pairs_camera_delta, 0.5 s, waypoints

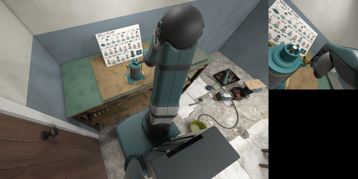R 83 -246 819, -1 18 98, -2 -98 18, 0, tips 21 44 80, 17 50 125, 6 44 74. Base. Head -24 60. Camera 797, 0 -50 -86

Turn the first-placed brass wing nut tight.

position x=-24 y=+17 z=-9 rotation rx=+0.1 ry=-1.5 rz=-2.5 thumb thumb_x=+0 thumb_y=+0 thumb_z=+0 index index_x=-1 index_y=+1 index_z=+0 middle middle_x=+0 middle_y=+0 middle_z=+0 | base forward=+0 left=+0 turn_left=+0.0
